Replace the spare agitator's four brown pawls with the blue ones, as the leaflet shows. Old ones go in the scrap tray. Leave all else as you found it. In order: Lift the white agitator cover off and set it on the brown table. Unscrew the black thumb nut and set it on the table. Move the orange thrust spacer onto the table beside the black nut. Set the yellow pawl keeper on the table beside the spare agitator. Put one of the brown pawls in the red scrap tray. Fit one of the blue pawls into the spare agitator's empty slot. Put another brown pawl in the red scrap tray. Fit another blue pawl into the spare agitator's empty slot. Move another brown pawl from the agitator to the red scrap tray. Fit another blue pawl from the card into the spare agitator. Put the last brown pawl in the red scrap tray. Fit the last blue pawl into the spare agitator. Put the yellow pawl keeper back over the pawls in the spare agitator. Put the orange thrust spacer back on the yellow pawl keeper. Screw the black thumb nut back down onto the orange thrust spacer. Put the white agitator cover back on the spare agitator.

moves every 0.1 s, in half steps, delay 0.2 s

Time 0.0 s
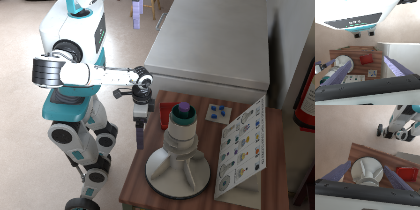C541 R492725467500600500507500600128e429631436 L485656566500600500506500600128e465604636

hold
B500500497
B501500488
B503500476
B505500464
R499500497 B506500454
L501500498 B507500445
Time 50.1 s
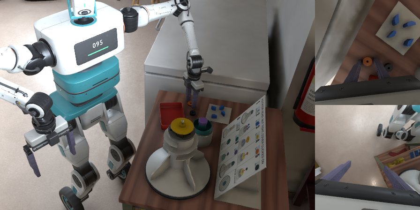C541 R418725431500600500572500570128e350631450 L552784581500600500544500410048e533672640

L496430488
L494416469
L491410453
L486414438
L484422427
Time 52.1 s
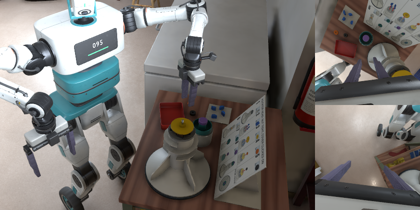C541 R418725431500600500572500570128e350631450 L537716506500600501544501410045e546652580

L482460401
L481466406
L483474414
L488490439
L494506465
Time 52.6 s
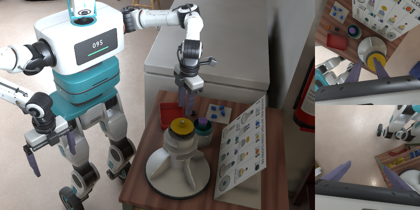C541 R418725431500600500572500570128e350631450 L531704477500600501544501410045e532645549

L501508484
hold
hold
hold
hold
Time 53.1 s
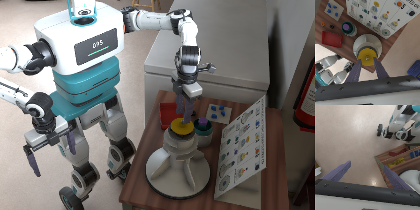C541 R418725431500600500572500570128e350631450 L529704470500600501544500410045e529646544

L502514501
L500528500
L500536500
L502536501
L502530501
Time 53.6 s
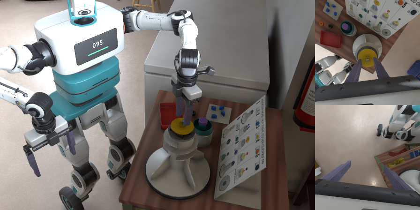C541 R418725431500600500572500570128e350631450 L529708470500600500544500410045e529648544

L500522500
L500512500
hold
hold
L498498499500500500460
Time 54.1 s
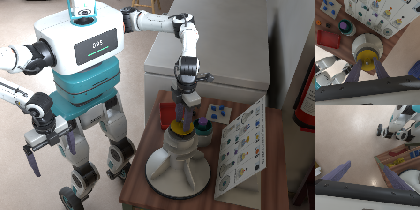C541 R418725431500600500572500570128e350631450 L529714470500600500544500410045e531651545

L498498499500500500460
L500500500500500500460
hold
hold
L500500500499500502472
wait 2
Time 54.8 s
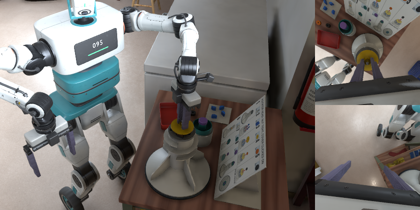C541 R418725431500600500572500570128e350631450 L529714470500600500544500410024e531651545

hold
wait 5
L500486500
L500472500
L498460499
L499456502
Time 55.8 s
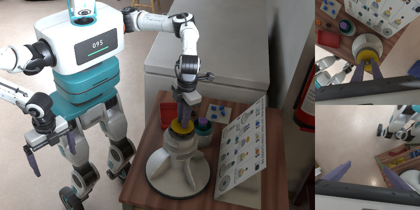C541 R418725431500600500572500570128e350631450 L530711470499600500544500410024e531650545

L497450508
L494452520
L484464549
L473480580
L466498598
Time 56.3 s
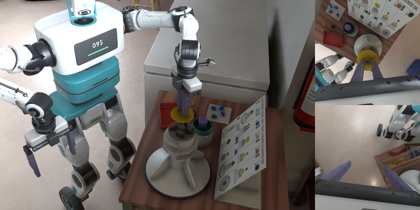C541 R418725431500600500572500570128e350631450 L527699475500600500544500410024e532643550

L464518601502500501500
L467540593
L471560584
L474578574
L478588562e519528547
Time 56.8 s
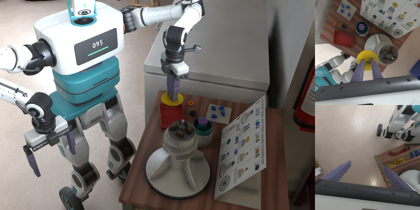C541 R418725431500600500572500570128e350631450 L519706501501600499544499410024e543645572

L483596551e515534532
L486598539
L489602531
L491604525
L494606520
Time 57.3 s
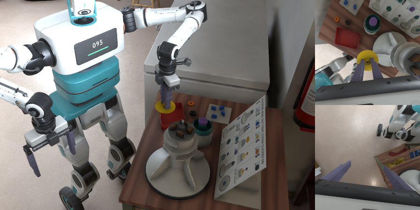C541 R418725431500600500572500570128e350631450 L514733514500600500544500410024e547656581

L494606516
L495606511e501546488
Re503498499 L497604508e499544487
L499590504
L499576502
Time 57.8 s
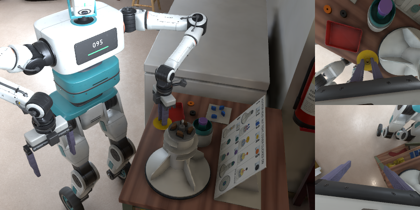C541 R418725431500600500572500570128e350631450 L513763518500600500544500410024e548670579

L500558500
L500546500
L500536500
L500530500
L500524500
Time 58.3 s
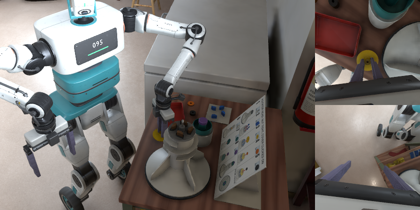C541 R418725431500600500572500570128e350631450 L512779518500600500544500410024e547679577

L500520500
L500514500
L500508500
hold
hold
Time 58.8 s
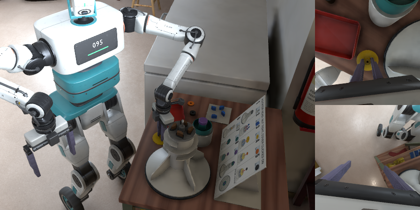C541 R418725431500600500572500570128e350631450 L512783518500600500544500410024e547681576

L500500500
hold
hold
hold
L500500500500500500514
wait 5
L500496500
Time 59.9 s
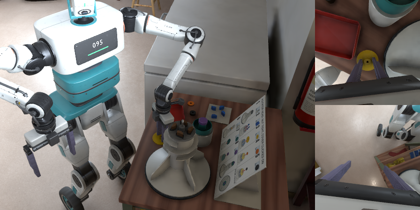C541 R418725431500600500572500570128e350631450 L512783518500600500544500410038e547681576

L502488501
L502472501500502500497
L500450500500504500500
L503430499500508500500
L507414497500512500500
L513404494500514500500e506444513
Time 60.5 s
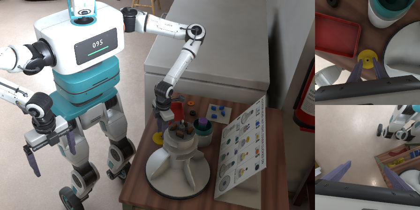C541 R418725431500600500572500570128e350631450 L513774518500600499541499409037e548676579

L518402491503514499500
L525402488503514499500
L533406483500516500500
L538410479500516500500
L542414473502514501500
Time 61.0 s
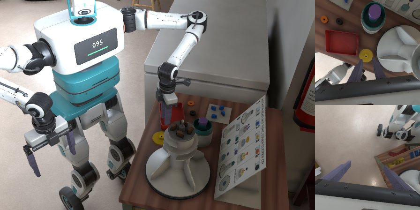C541 R418725431500600500572500570128e350631450 L518748516500600500529500404035e549662583

L547416466500514500500
L548420460500516500500
L547426452500516500500
L545432443501514498500e485468454
L540436436501514498500e479466441
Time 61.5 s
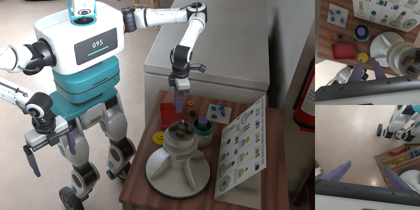C541 R418725431500600500572500570128e350631450 L530724507499600500514500401035e547654579

L533442426498514499500
L525450416498514499500
L512456410498516499500
L502466407499516497500
L495478410499514497500
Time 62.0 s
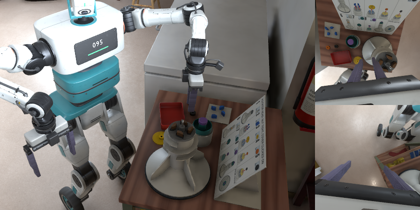C541 R418725431500600500572500570128e350630450 L539708487499600500500500400035e539647559

L492492425498510499500
L492508454498506499500
L496514478499504497500
L501508491
L501502498498500499500
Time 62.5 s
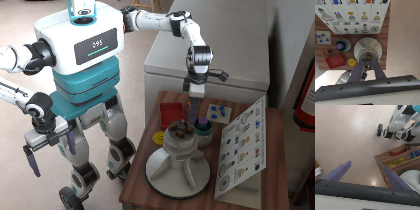C541 R418725431500600500572500570128e350631450 L537705468499600500490500401035e527648541

hold
hold
hold
L498510499
L501524498
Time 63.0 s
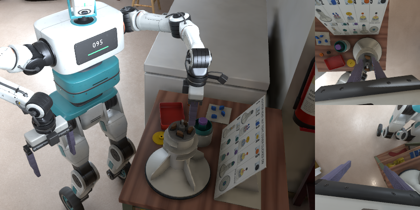C541 R418725431500600500572500570128e350631450 L537705468500600500489500401035e527648541

L503536499500498500500
L500542500
L500540500
L500532500
L500524500
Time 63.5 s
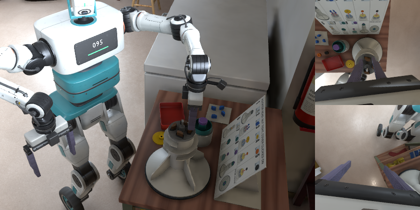C541 R418725431500600500572500570128e350631450 L537714467500600500490500401035e529653542

L500516500
L500508500
hold
L500500500500500500465
hold
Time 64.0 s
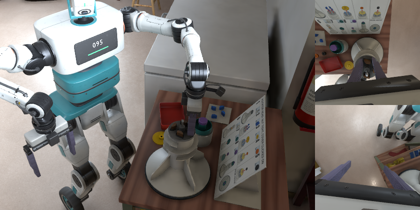C541 R418725431500600500572500570128e350631450 L537718467500600500490500401035e530654542

hold
hold
hold
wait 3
L500488500
L500474500
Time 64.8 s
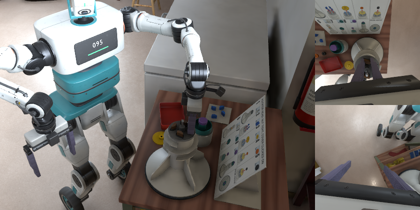C541 R418725431500600500572500570128e350631450 L537718467500600500490500401022e530654542

L501462503
L506460509
L526474534
L543496562
L552512580
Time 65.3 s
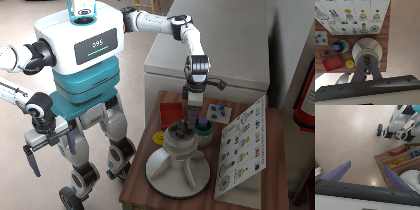C541 R418725431500600500572500570128e350631450 L538710469500600500490500401022e531650545

L551522589
L544530592
L539534593
L531536595
L521538595
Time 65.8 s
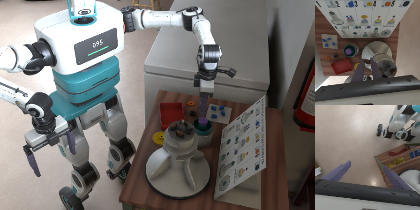C541 R418725431500600500572500570128e350631450 L551714490500600499490499401022e543652565

L511542596
L501544597
L487546595e502518590
L478548591e495514590
L467548586
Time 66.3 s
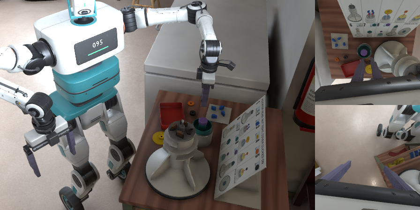C541 R418725431500600500572500570128e350631450 L555727519500600499490499400022e548659597

L457550582
L449552577
L444552573
L438554567
L435556562
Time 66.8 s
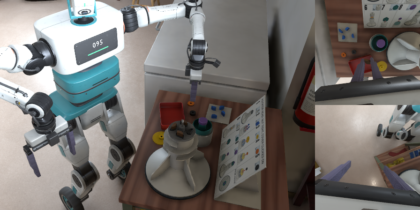C541 R418725431500600500572500570128e350631450 L544741542501600499490499401022e544665619

L433558557
L432562551
L435570543
L445574536
L464572522e505514489
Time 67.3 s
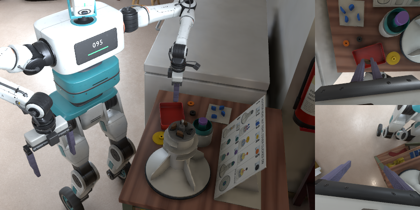C541 R418725431500600500572500570128e350631450 L525758558500600500490500400022e539671629

L482564509
L495552504
L499540502
L500530500
L500522500
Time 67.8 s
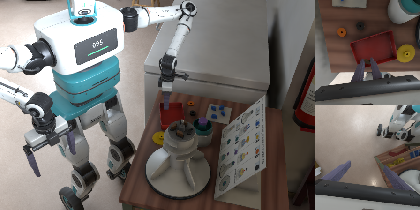C541 R418725431500600500572500570128e350631450 L518775562500600500490500401022e541675626

L500516500
L500512500
L501508498
L500504500500500500511
L500502500
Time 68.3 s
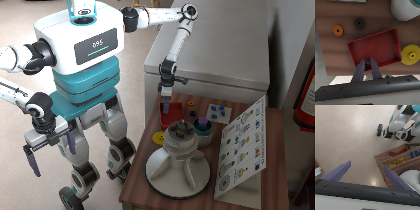C541 R418725431500600500572500570128e350631450 L518780562500600500490500401022e542677624

hold
hold
hold
hold
L500488500
L500474500
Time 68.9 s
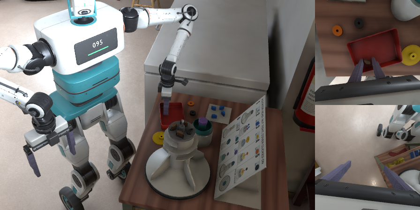C541 R418725431500600500572500570128e350631450 L518781562500600500490500401033e542677624

L502458501
L504448501500500500496
L521450497
L540458493
L569472491
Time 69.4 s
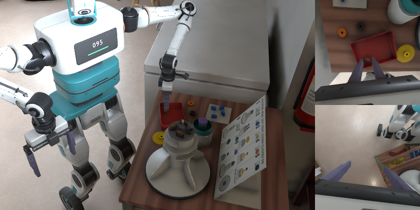C541 R418725431500600500572500570128e350631450 L520770562500600500490500401033e539673629

L590484488500498500500
L600492487
L601496486e511490483
L599498484501498498500e514490476
L600500487e516492472
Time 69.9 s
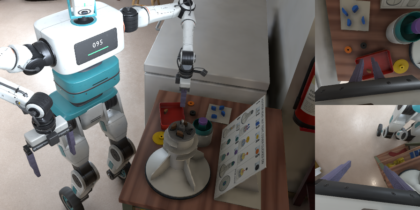C541 R418725431500600500572500570128e350631450 L544765559499600500491500400029e540671629

L599506489e516498465
L598508486498498499500
L591512486
L579518490
L552522494
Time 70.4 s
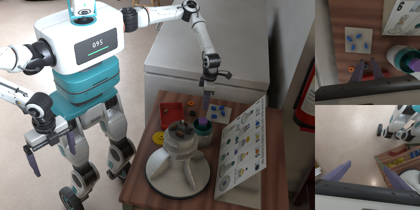C541 R418725431500600500572500570128e350631450 L571767555499600500493500400029e544670619

L527520496
L510512499
hold
hold
hold
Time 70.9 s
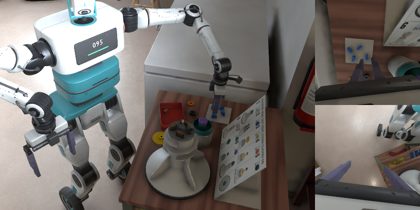C541 R418725431500600500572500570128e350631450 L578771554499600500493499400029e546672614

hold
L503506502
L507512504
L505516503
L503518502
L502518501
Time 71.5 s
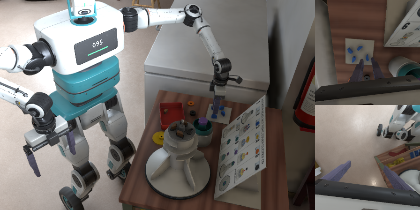C541 R418725431500600500572500570128e350631450 L579772555500600499493499400029e546673614

L500520500
L500522500
L500522500
L500518500
L500516500
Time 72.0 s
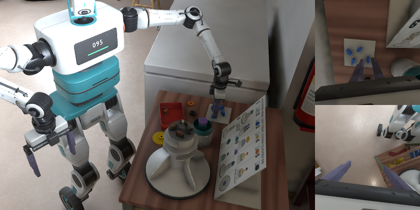C541 R418725431500600500572500570128e350631450 L580777555500600500493500400029e546675612

hold
hold
L500500500
hold
L500500500500500500471
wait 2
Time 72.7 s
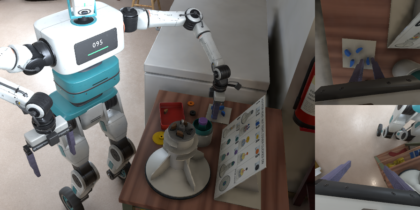C541 R418725431500600500572500570128e350631450 L580781555500600499493499400029e546676611

hold
hold
hold
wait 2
L500486500
L500470500
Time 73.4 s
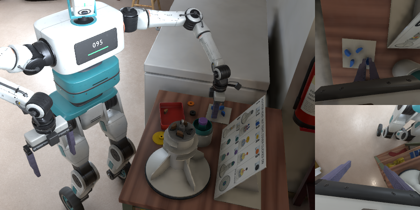C541 R418725431500600500572500570128e350631450 L580781555500600499493499400011e546676611

L498452499500496500500
L498438496502490501500
L490422479502482501500
Re500500500 L481412463500476500500e502468497
L474412449500472500500
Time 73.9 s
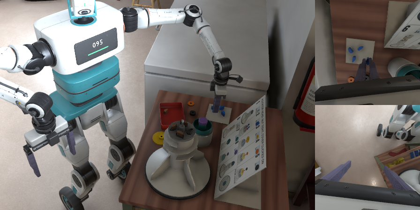C541 R418725431500600500572500570128e350631450 L579766553500600500500500400011e546671615

L469420438502472501500
L466428432502472501500
L463432425500472500500
L463436422499472502500
L461440421499472502500
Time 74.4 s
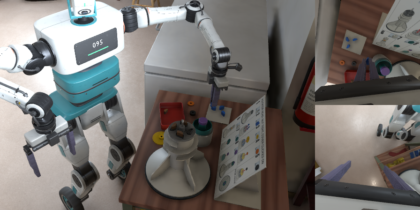C541 R418725431500600500572500570128e350631450 L570744535501600500527500404011e548664606

L461444418500472500500e503468430
L459446417500472500500
L459446417500472500500
L459448417499472502500
L458452415499472502500
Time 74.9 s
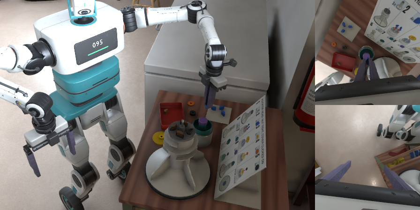C541 R418725431500600500572500570128e350630450 L559728513500600500552500414011e548656587

L458452412500472500500
L457454413500472500500
L457456413498472499500
L459458413498472499500
L458460412500472500500
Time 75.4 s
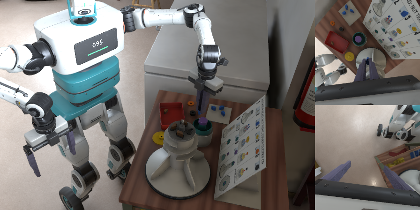C541 R418725431500600500572500570128e350630450 L547715489500600500573500432011e542650564

L458470415500474500500
L462482424498478499500
L477504451498484499500
L492518480
L501516496
